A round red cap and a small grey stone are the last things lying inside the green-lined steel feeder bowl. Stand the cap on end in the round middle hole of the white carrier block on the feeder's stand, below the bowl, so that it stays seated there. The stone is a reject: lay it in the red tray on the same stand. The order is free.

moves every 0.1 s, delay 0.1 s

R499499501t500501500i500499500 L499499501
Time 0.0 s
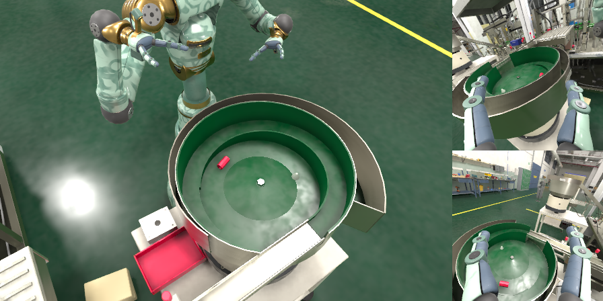C554 R470596380586507449451478416083t500451596i500549597e421654401 L529642441462507408414535538083t500550596i500451597e533667536

R501497502501500501500t500509500i500488500
R504495504504500503500t500512500
R507492505508500505500t500511499i500490499
R510489506511500507500t500508499i500490499
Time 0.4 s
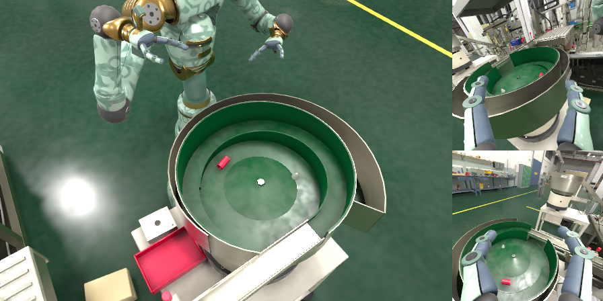C554 R471594381585512449452480415067t500460597i500538597e420651399 L529642441462507408414535538083t500550596i500451597e533667536

R513488507513500509500t500506500i500489500 L500500502
R516488508514500511500t500505500i500488500
R518490507514500512500t500505500i500495500e484445490
R520493506515500512500t500506500i500495500e493449492 L500499501
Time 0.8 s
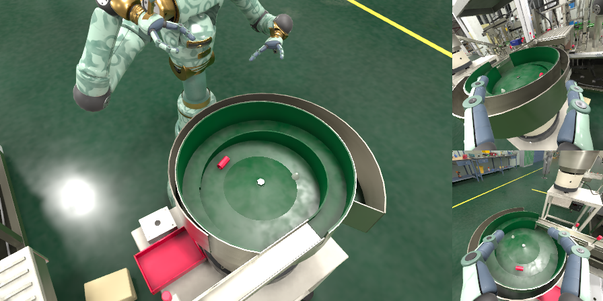C554 R478590383582533454454490412047t500468596i500526597e413633392 L529642441462507408414535538083t500550596i500451597e533667536

R521498504515501512500t500507500e513462489
R523502503515502512500t500501500i500492499
R528506504514502512500t500515497i500474491e541484485
R531511503514503513500t500507499i500491498e535484489
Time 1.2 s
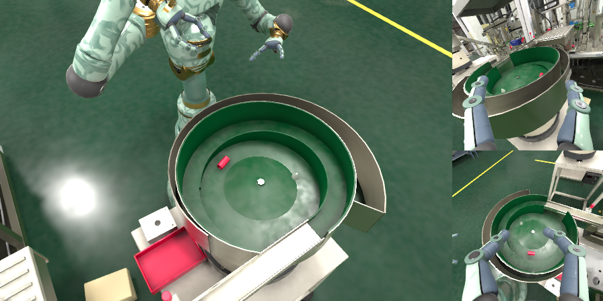C554 R487590384573556462453502412035t500474596i500520596e418617388 L529642441462507408414535538083t500550596i500451597e533667536

R532519501513505512500t500501500i500507501e528487493
R535526499513506511500e527491495
R537533497512508510500t500496501e528497496
R536537495510509509500
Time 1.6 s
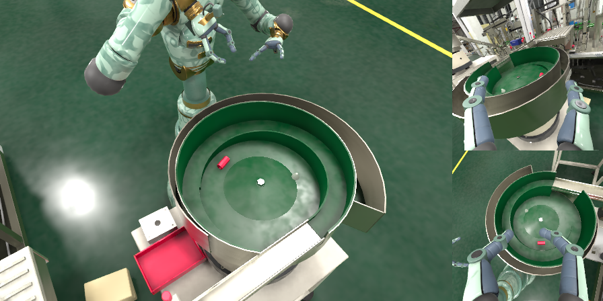C554 R501600384559575470445510417031t500478596i500520596e431611384 L529642441462507408414535538083t500550596i500451597e533667536

R534541494508510508500
R533543493506510507500
R531544493505511505500
R529544492504512504500
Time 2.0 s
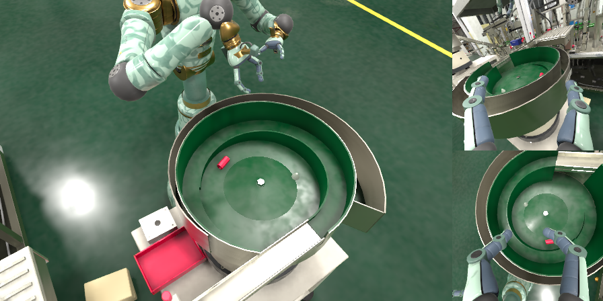C554 R516618381546584471433512427034t500477596i500522596e443615383 L529642441462507408414535538083t500550596i500451597e533667536

R527545492503512504500
R526546491502512503500
R526546491501512503500
R525546491500512503500
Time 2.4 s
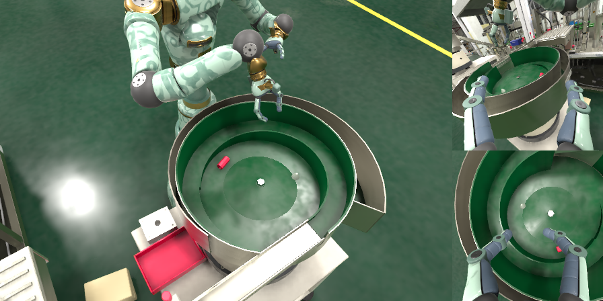C554 R528638377536588468420511441034t500477596i500522596e453622385 L529642441462507408414535538083t500550596i500451597e533667537

R524547491499513503500
R523548491499513502500
R522548491499513502500
R521548491498514503500
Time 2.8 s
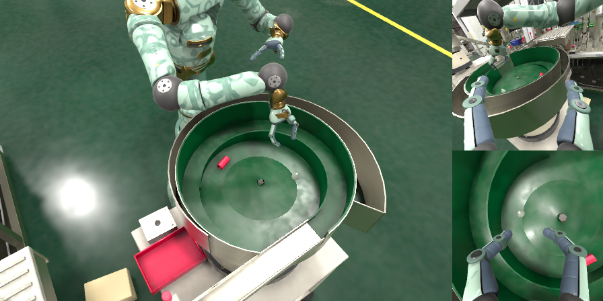C554 R538658372525589462410507457034t500477596i500522596e463630390 L529642441462507408414535538083t500550596i500451597e533667537

R519546492497513503500
R516542492497512503500
R511533494498510502500
R505523497498508502500
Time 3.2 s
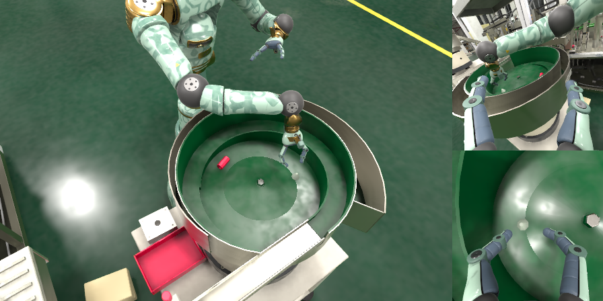C554 R546677368513588455403502474034t500477596i500522596e477635398 L529642441462507408414535538083t500550596i500451597e533667537

R501513499
R499505500
hold
hold
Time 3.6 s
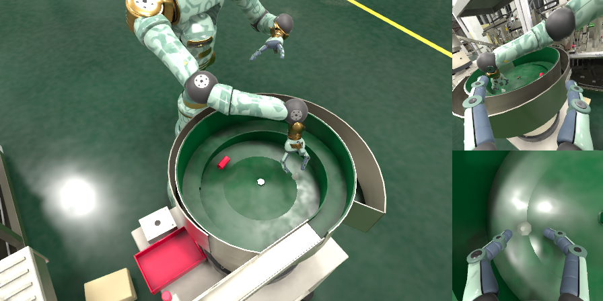C554 R548683368510588453402500479034t500477596i500522596e482637403 L529642442462507408414535538083t500550596i500451597e533667537

hold
R498499500500501500500
R499499500
R500500500
R501502500
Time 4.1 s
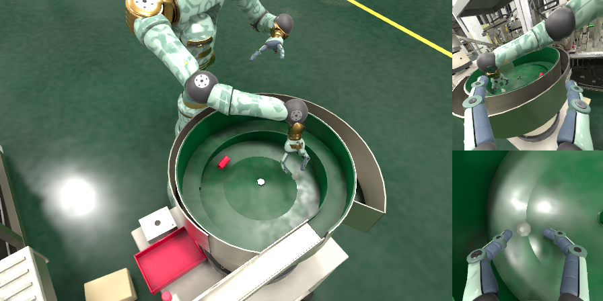C554 R547683368509588453402500480034t500477596i500522596e482636403 L529642441462507408414535538083t500550596i500451597e533667537

R501503500
R501503500
R500503500
R499503501
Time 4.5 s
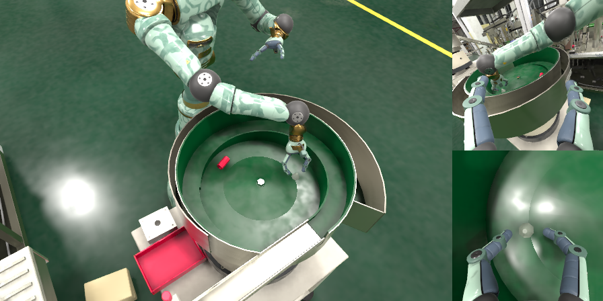C554 R549684367509588453402500480034t500477596i500522596e484636405 L529642441462507408414535538083t500550596i500451597e533667537

R498504501
R498504500
R498504500
R498504501
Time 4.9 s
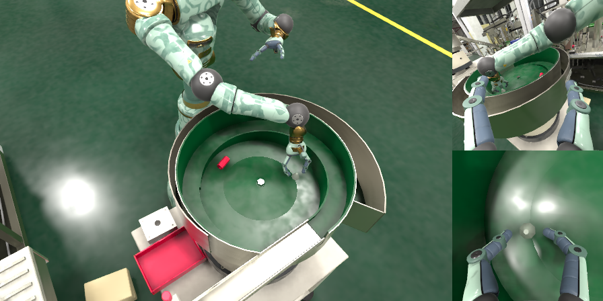C554 R549686367509588453402500480034t500477596i500522596e485637406 L529642442462507408414535538083t500550596i500451597e533667537

R498504501
R498504501
R498504501
R497504501
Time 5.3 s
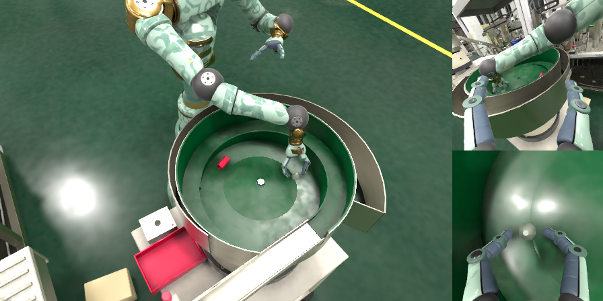C554 R549688367509588453402500480034t500477596i500522596e486637407 L529642442462507408414535538083t500550596i500451597e533667537

R497505500i500500501
R498499500
Ri500501502
hold
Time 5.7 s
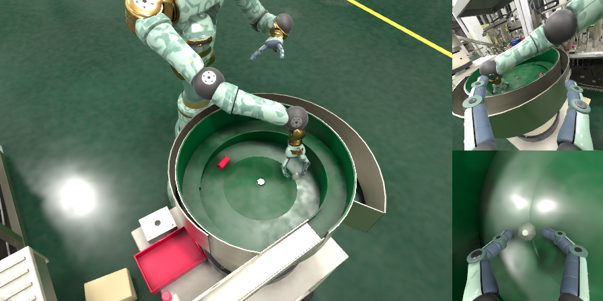C554 R549689367509588453402499480033t500477596i500521596e486638407 L529642442462507408414535538083t500550596i500451597e533667537

Ri500502501
hold
hold
Rt500505500i500496501
Ri500495500
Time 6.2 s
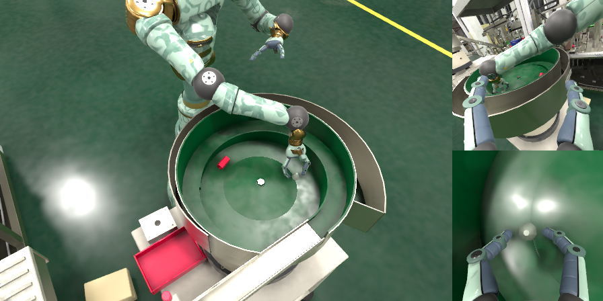C554 R549689367509588453402500480034t500477596i500522597e486637407 L529642442462507408414535538083t500550596i500451597e533667537

Rt500505500i500495500
Rt500505500i500494500
R497499501t500505500i500495500
Rt500505500i500495500
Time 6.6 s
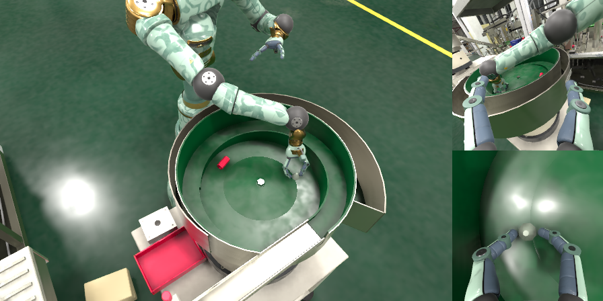C554 R549689367509588453402500480021t500484596i500516597e486638407 L529642441462507408414535538083t500550596i500451597e533667537

Rt500505500i500495500
Rt500505500i500495500
Rt500501500i500498500
Rt500506497i500490496
Rt500511495i500483492
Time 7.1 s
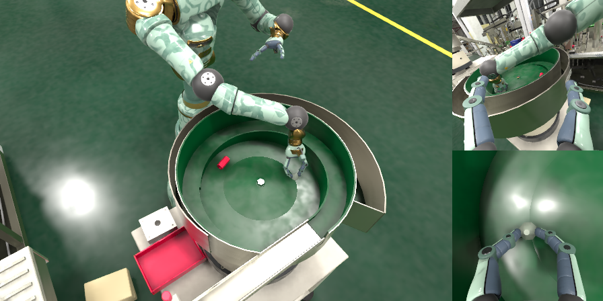C554 R549689367509588453402500480014t500488597i500513597e486638407 L529642442462507408414535538083t500550596i500451597e533667537

Rt500514493i500479489
hold
Rt500514494
Rt500513494
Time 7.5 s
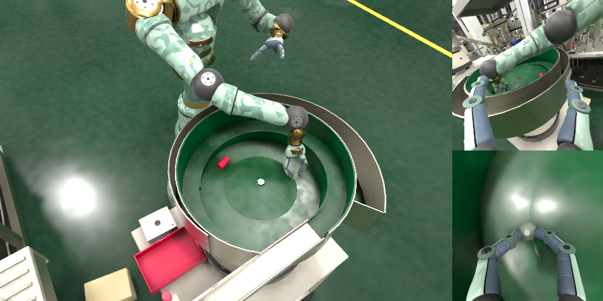C554 R549689367509588453402500480011t500489596i500511597e486638407 L529642442462507408414535538083t500550596i500451597e533667537

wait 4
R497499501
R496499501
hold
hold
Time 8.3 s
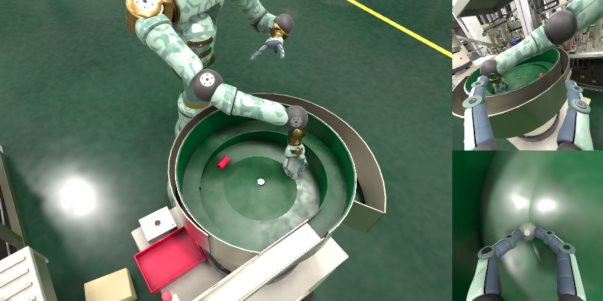C554 R549689367509588453402500480011t500489596i500511597e485638406 L529642442462507408414535538083t500550596i500451597e533667537

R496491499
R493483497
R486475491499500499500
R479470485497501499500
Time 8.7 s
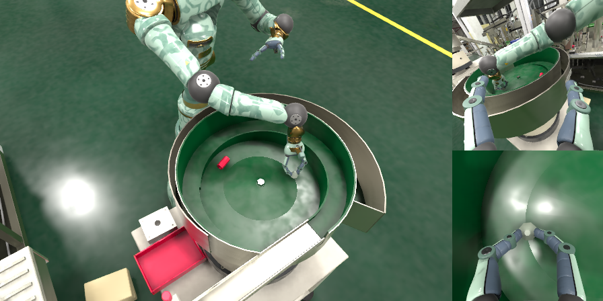C554 R547684366509588453402500480001t500494594i500506595e483637404 L529642442462507408414535538083t500550596i500451597e533667537

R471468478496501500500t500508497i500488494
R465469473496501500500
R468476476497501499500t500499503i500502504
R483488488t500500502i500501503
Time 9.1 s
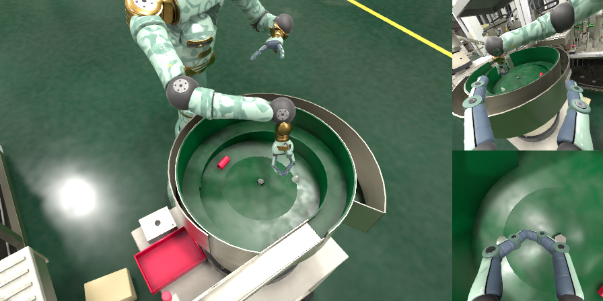C554 R535672356509585448402499482000t500496594i500502594e471633394 L529642441462507408414535538083t500550596i500451597e533667537

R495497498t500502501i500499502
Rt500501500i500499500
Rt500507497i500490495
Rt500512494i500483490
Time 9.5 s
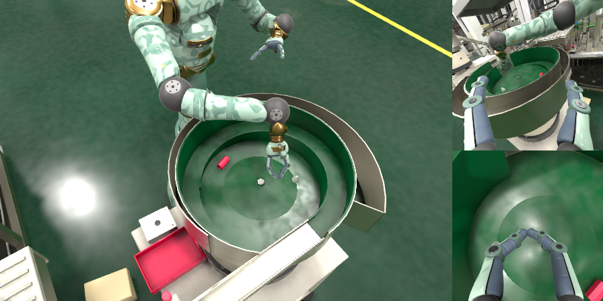C554 R533670355509585447402500482000t500495596i500503597e467632392 L529642441462507408414535538083t500550596i500451597e533667537

R500500502t500512493i500483489
R505504505499498500500t500503497i500493495
R512509509499497500500t500488500i500511500
R519515514499495499500t500481500i500521501
R523519517498494499500t500483501
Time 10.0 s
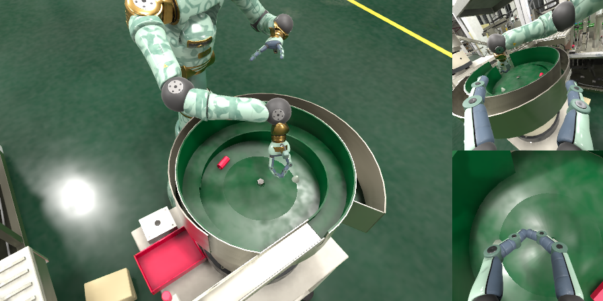C554 R535672356511584447402499480000t500494595i500503595e469633393 L529642441462507408414535538083t500550596i500451597e533667537

R524521517498494499500
R521520515498495499500t500497500i500505500
R515516512499496499500
R509510508499497500500
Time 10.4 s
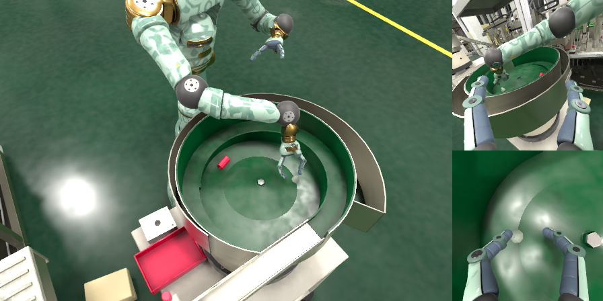C554 R546681363516583446404500472034t500477596i500522597e477637399 L529642441462507408414535538083t500550596i500451597e533667537

R503504504
hold
hold
R499500500
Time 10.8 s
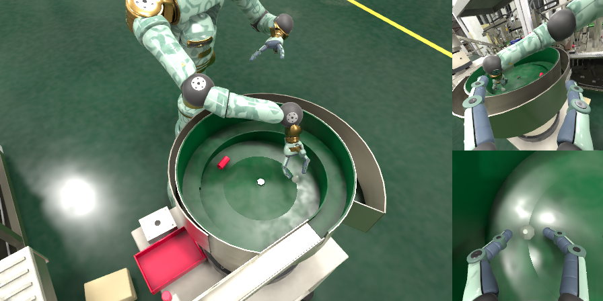C554 R548684365517582446405500469034t500477596i500522597e480638401 L529642442462507408414535538083t500550596i500451597e533667537

R499501500499500502500
R499501501499500504500
R500501501499500504500
R500502501499500504500
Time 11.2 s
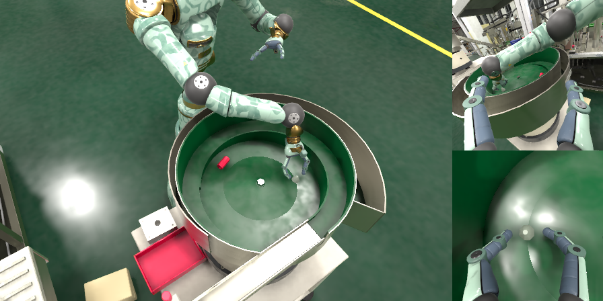C554 R549685365514582445405496469034t500477596i500522597e481637402 L529642441462507408414535538083t500550596i500451597e533667537

R499503501499500502500
R498504501e504497502
R498504500
R498504500
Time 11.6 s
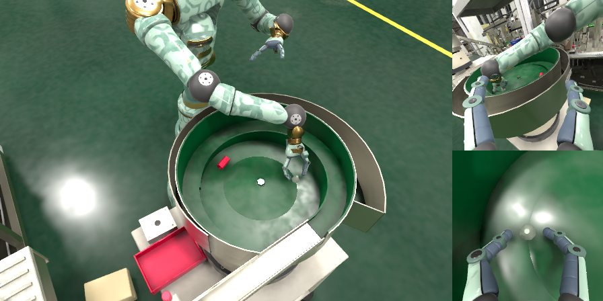C554 R549686365512582444405493469034t500477596i500522597e483637404 L529642442462507408414535538083t500550596i500451597e533667537

R498505501
R498504501
R498504501
R498504501
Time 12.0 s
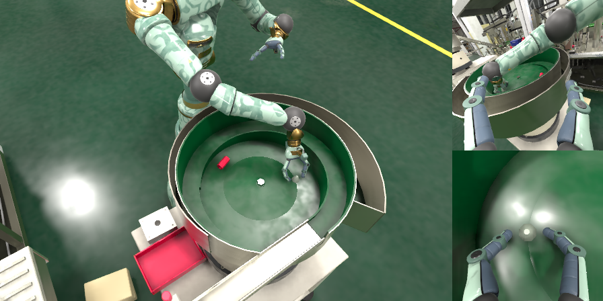C554 R549689365512582444405493469034t500477596i500522597e484637405 L529642442462507408414535538083t500550596i500451597e533667537

R498505500
R498499500
hold
hold
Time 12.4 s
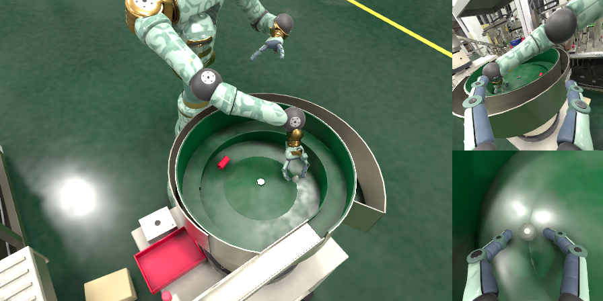C554 R549689365512582444405493469034t500477596i500522596e485637406 L529642442462507408414535538083t500550596i500451597e533667537

hold
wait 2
Rt500505500i500496500
hold
Rt500505500i500495500
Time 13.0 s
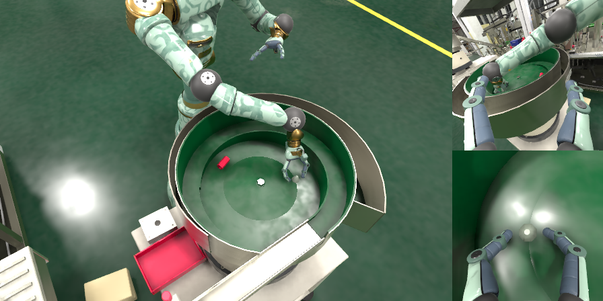C554 R549689365512582444405493469033t500478596i500522596e485637405 L529642442462507408414535538083t500550596i500451597e533667537

Rt500505500i500496500
Rt500505500i500496500
Rt500505500i500496500
Rt500505500i500496500
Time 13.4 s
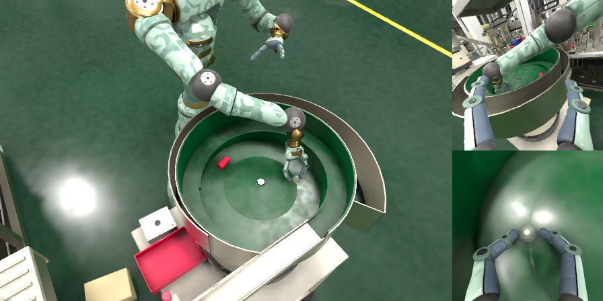C554 R549689365512582444405493469021t500485596i500517596e484637405 L529642441462507408414535538083t500550596i500451597e533667537

Rt500505500i500496500
Rt500505500i500496500
Rt500503499i500495499
Rt500507496i500488495
Rt500511494i500482492
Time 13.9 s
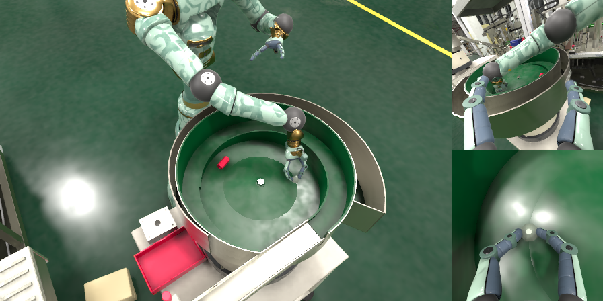C554 R549689365512582444405493469014t500489597i500514597e484637405 L529642442462507408414535538083t500550596i500451597e533667537

hold
Rt500512495i500482492
hold
Rt500512494
Ri500481491
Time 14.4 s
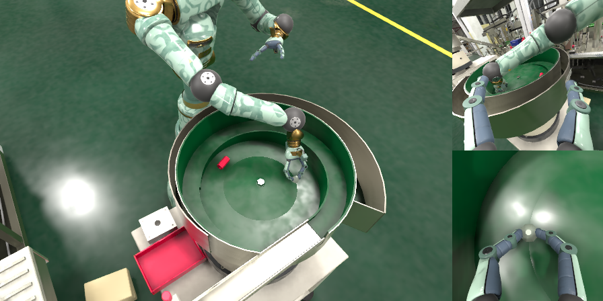C554 R549689365512582444405493469011t500490596i500512596e484637405 L529642442462507408414535538083t500550596i500451597e533667537

R498498501t500513494
R498496501
R498493500
R498489501
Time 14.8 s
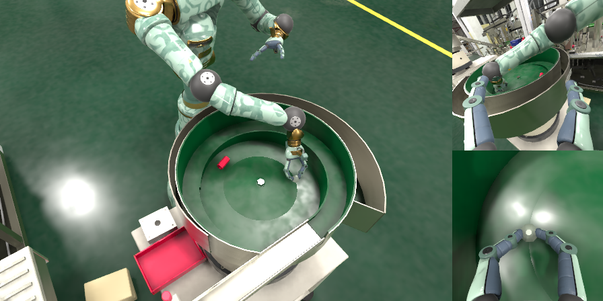C554 R549688365512582444405493469011t500491596i500512596e484637405 L529642442462507408414535538083t500550596i500451597e533667537

R498486501
R498485501
R498486500
R498491501
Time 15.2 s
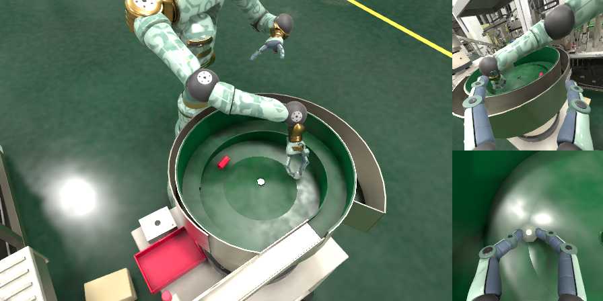C554 R549683365512582444405493469011t500491596i500512596e483635403 L529642441462507408414535538083t500550596i500451597e533667537

R498496501
hold
hold
R496492499
R493484497
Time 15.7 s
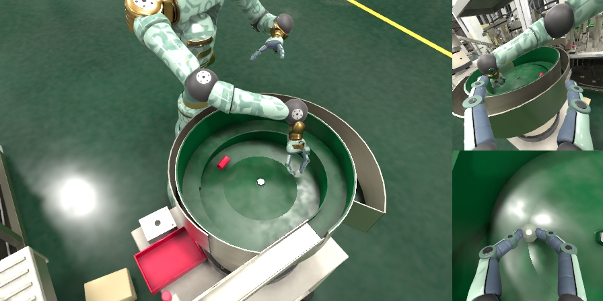C554 R549681365512582444405493469011t500491596i500512596e483634402 L529642441462507408414535538083t500550596i500451597e533667537

R486476491499500499500
R478472484499501499500
R469473477499501499500
R463474473498501498500
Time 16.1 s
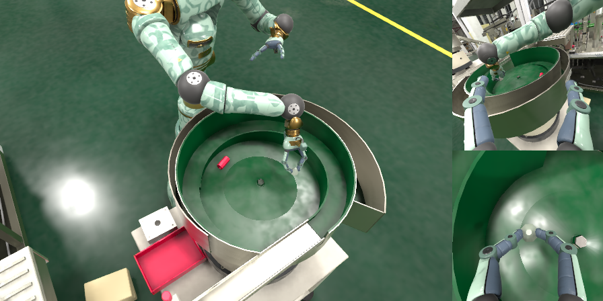C554 R544673361513581443405494470011t500491596i500512596e476631396 L529642442462507408414535538083t500550596i500451597e533667537

R460476470498501498500
R459479470498501498500
R458481470498501498500
R457482470498501498500
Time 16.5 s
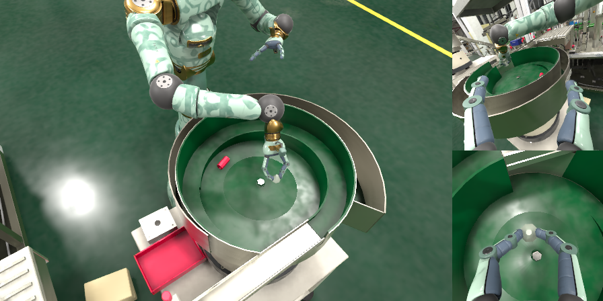C554 R528663348514580441404495471011t500491596i500512596e460626388 L529642441462507408414535538083t500550596i500451597e532667537

R456482471498501497500
R456483472498501497500
R456483473497501497500
R455483474497501497500
